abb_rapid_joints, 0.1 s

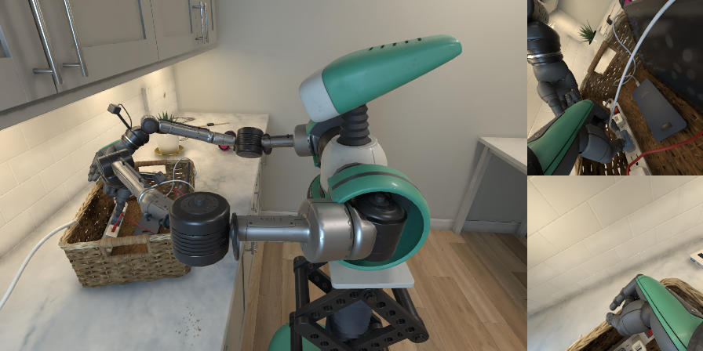R joints 80 21 -48 57 62 -58 76, 746 -69 1086, 19 82 -54, 87 -39 -30, 0, tips 15 37 124, 16 56 126, 6 44 74, -10 40 66, -22 39 59. L joints 100 16 -92 61 99 -50 -37, 660 -22 1012, 32 9 -94, -28 96 0, 2, tips 16 -35 124, 16 -59 125, 7 -45 62, -10 -43 56, -22 -42 51. Torso joints 258. Base. Camera 202 648 1494, 6 -88 -47, -100 -7 1
T_ROB_R: MoveAbsJ [79.6,20.5,-47.6,57.4,62.2,-57.6,75.7], vmax, fine, tool0;
T_ROB_R: g_MoveTo 0.0;
T_ROB_R: Set_thumb [15.2,36.9,124.5];
T_ROB_R: Set_index [16.0,56.4,125.9];
T_ROB_R: Set_middle [6.0,43.7,74.4];
T_ROB_R: Set_ring [-9.8,40.0,65.7];
T_ROB_R: Set_little [-21.6,39.0,59.4];
T_ROB_L: MoveAbsJ [100.2,16.3,-92.5,61.1,98.7,-49.8,-37.5], vmax, fine, tool0;
T_ROB_L: g_MoveTo 2.1;
T_ROB_L: Set_thumb [15.7,-34.7,123.8];
T_ROB_L: Set_index [15.8,-58.7,124.7];
T_ROB_L: Set_middle [6.9,-45.1,62.4];
T_ROB_L: Set_ring [-10.0,-43.3,55.5];
T_ROB_L: Set_little [-21.8,-41.8,51.0];
Set_torso [257.9];
Set_base [0.0,0.0,0.0];

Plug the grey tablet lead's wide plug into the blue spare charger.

T_ROB_R: MoveAbsJ [79.7,20.3,-47.6,56.9,62.3,-57.5,75.5], vmax, fine, tool0;
T_ROB_R: Set_thumb [15.4,36.8,124.5];
T_ROB_R: Set_index [16.6,56.6,125.3];
T_ROB_R: Set_middle [6.0,43.8,74.6];
T_ROB_R: Set_ring [-9.9,40.1,65.6];
T_ROB_R: Set_little [-21.4,39.0,59.3];
T_ROB_L: MoveAbsJ [98.7,16.1,-90.9,59.2,100.7,-50.0,-40.7], vmax, fine, tool0;
T_ROB_L: g_MoveTo 0.0;
T_ROB_L: Set_thumb [19.4,-63.0,111.7];
T_ROB_L: Set_index [21.2,-30.1,110.0];
T_ROB_L: Set_ring [-10.1,-43.6,55.3];
T_ROB_L: Set_little [-21.4,-41.7,51.0];
Set_base [0.1,0.0,0.0];
